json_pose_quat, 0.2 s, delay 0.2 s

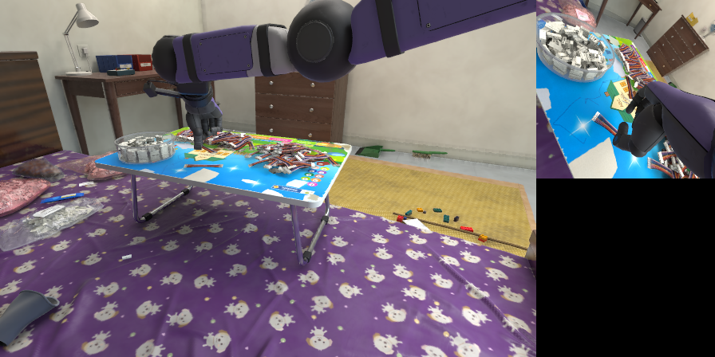R 683 -184 263, -5 4 -100, 46 -89 -6, 6, tips 18 30 104, 18 65 105, 6 37 87, -9 31 78, -18 33 70. Base. Camera 244 413 494, 37 -84 -40, -92 -40 -1
{"arm": {"position": [0.683, -0.184, 0.263], "rotation": [0.027, -0.971, -0.237, 0.022], "gripper": 0.006, "thumb": [0.018, 0.030, 0.104], "index": [0.018, 0.065, 0.105], "middle": [0.006, 0.037, 0.087], "ring": [-0.009, 0.031, 0.078], "little": [-0.018, 0.033, 0.070]}, "base": [0.000, 0.000, 0.000]}

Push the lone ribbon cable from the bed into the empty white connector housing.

{"arm": {"rotation": [0.026, -0.971, -0.237, 0.021], "gripper": 0.019, "thumb": [0.019, 0.017, 0.116], "index": [0.015, 0.081, 0.118], "middle": [0.006, 0.036, 0.087]}}
